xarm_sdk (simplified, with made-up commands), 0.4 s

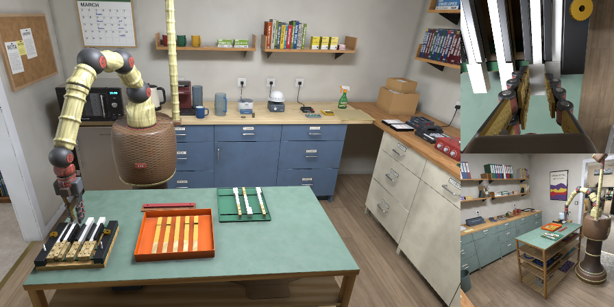R 641 -188 71, -1 1 -100, 0 -100 -1, 21. Base. Camera 1715 334 853, -90 10 -42, 10 99 2
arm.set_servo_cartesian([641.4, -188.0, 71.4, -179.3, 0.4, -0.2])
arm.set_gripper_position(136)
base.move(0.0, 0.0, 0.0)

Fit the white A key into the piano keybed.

arm.set_servo_cartesian([641.3, -188.1, 71.9, -179.3, 0.3, -0.2])
arm.set_gripper_position(233)
